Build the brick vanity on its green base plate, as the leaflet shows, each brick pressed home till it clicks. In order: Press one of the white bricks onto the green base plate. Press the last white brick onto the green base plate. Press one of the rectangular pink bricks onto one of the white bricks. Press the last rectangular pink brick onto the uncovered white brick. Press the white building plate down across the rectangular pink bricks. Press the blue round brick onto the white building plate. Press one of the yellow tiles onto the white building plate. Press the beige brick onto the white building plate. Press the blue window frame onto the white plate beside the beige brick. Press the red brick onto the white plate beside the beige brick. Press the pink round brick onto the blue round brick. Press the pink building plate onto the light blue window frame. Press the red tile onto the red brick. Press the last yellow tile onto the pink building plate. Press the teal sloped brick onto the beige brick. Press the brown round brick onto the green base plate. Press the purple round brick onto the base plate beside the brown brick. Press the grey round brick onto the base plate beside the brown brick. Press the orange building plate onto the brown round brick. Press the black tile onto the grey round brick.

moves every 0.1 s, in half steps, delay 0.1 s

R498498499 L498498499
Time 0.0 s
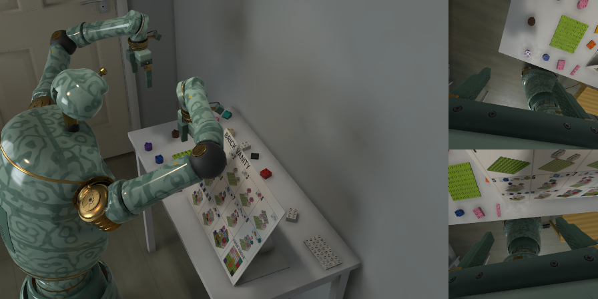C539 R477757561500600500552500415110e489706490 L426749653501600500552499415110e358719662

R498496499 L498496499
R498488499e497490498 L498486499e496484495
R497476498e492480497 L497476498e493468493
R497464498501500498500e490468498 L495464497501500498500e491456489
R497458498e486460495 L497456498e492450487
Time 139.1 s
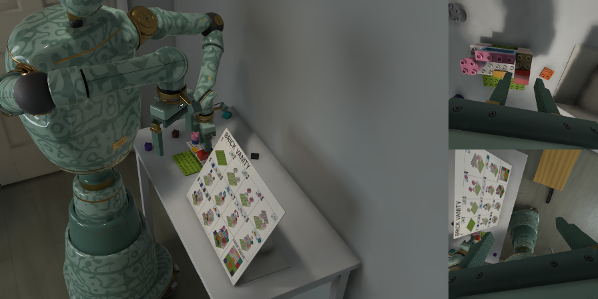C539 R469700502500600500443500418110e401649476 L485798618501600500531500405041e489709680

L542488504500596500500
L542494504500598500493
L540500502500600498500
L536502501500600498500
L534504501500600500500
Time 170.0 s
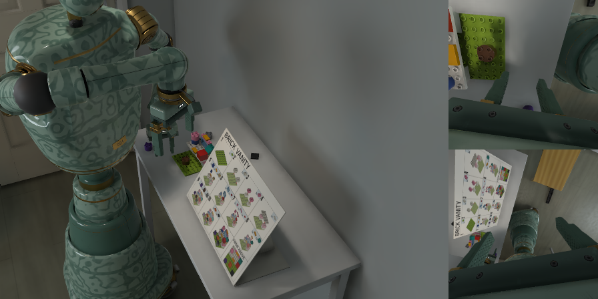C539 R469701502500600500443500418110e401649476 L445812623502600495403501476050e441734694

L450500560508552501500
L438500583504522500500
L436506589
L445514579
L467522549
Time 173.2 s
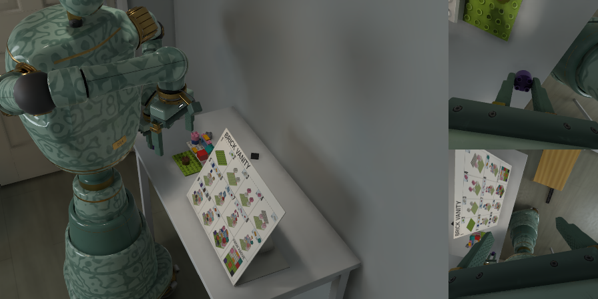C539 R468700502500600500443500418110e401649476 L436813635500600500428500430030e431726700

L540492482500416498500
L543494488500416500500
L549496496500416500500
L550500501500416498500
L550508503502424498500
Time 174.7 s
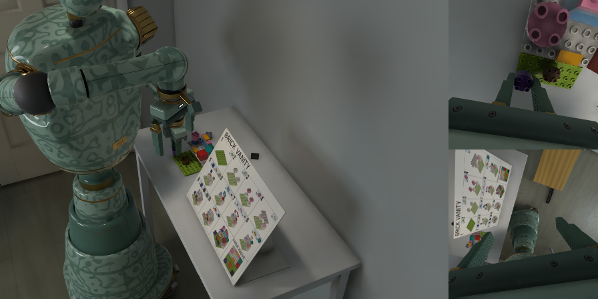C539 R468700502500600500443500418110e401649476 L457817632500600500547500412030e411742684

L500514500500500500500
L498510500
L498510500
L498516502
L498518502
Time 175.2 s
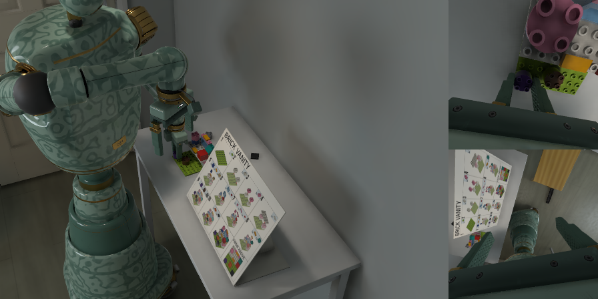C539 R468700502500600500443500418110e401649476 L457821632500600500547500412030e412743683

hold
hold
L498508500
L498502500
L498500500
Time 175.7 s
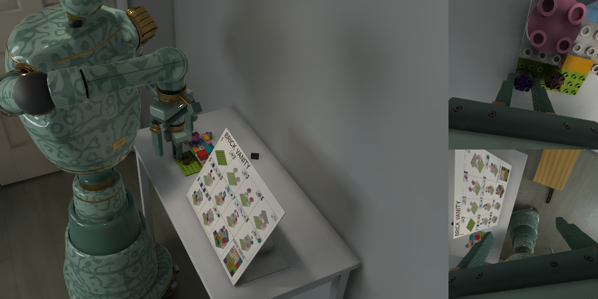C539 R468701502500600500443500418110e401649476 L457822632500600500547500412030e412743683

hold
hold
hold
L500500502500500500511
hold
L500498500e508498505
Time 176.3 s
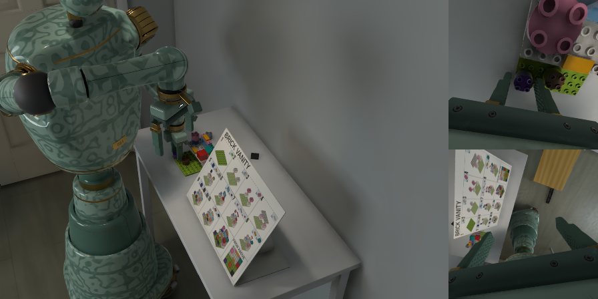C539 R469700502500600500443500418110e401649476 L457822632500600500547499412041e412743683

L500486498
L500468498
L502442502
L507418507500500500509
L520406522
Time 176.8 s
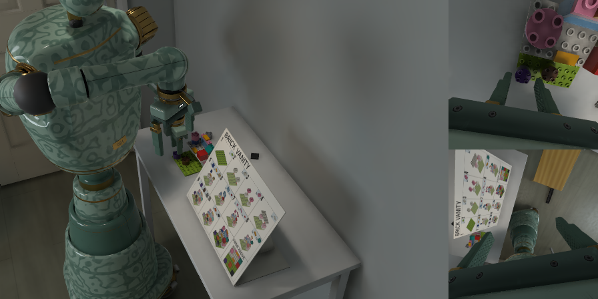C539 R468700502500600500443500418110e401649476 L458813632500600499547499412041e412741685

L538406542
L557428561502508502500
L571456577502516502500
L581484586500528500500
L579510583500538500500e534470523
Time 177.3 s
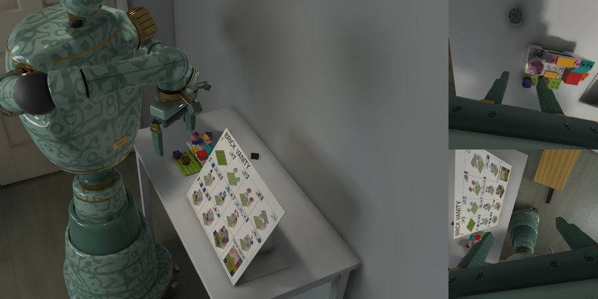C539 R469700502500600500443500418110e401649476 L471794647500600500539500408050e420730697

L571540577500542500500e530494507
L560566564500542500500e527514494
L542582546502538498500e520528484
L522586524502530498500e512536477
L505566509500518498500
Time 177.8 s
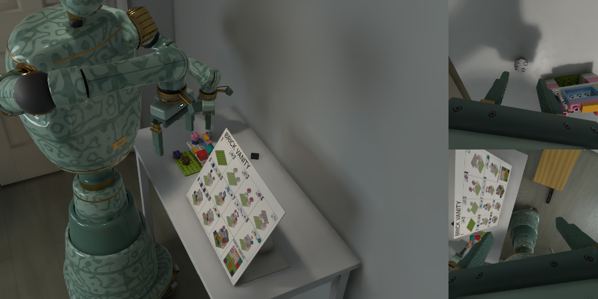C539 R469700502500600500443500418110e401649476 L487809663499600500504500400050e428729698

L500540502500508498500
L498520500
hold
hold
hold
hold
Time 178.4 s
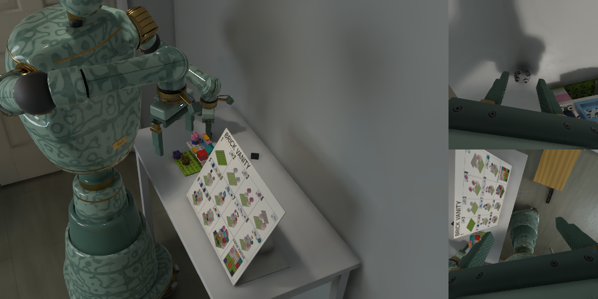C539 R469700502500600500443500418110e401649476 L487817664500600500498500400050e429734695

L500510500
L500522502500498500500
L500528502
L500526500
L500514500
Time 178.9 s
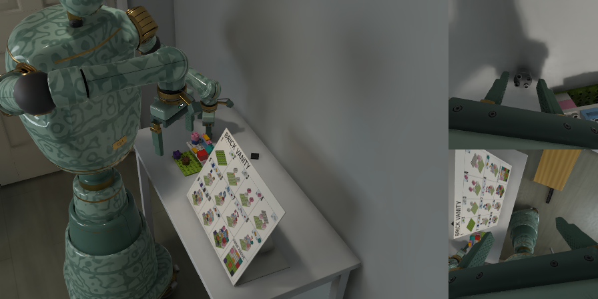C539 R469700502500600500443500418110e401649476 L488822664500600500499500400050e429736693

L498504502500500500460
L498500500500500500460
L500500500500500500469
hold
L500496500
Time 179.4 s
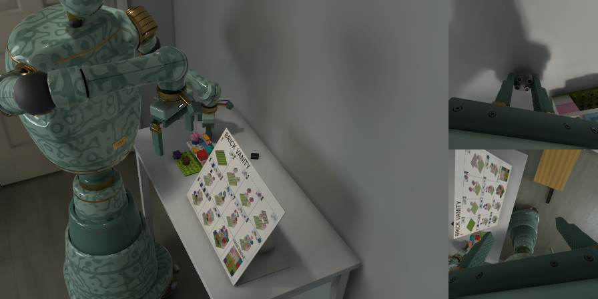C539 R468700502500600500443500418110e401649476 L487823664500600500499500400030e429737692

L500486500
L500468500500498500500
L498440500500492500500
L499414494500484500500
L492400477500478500500
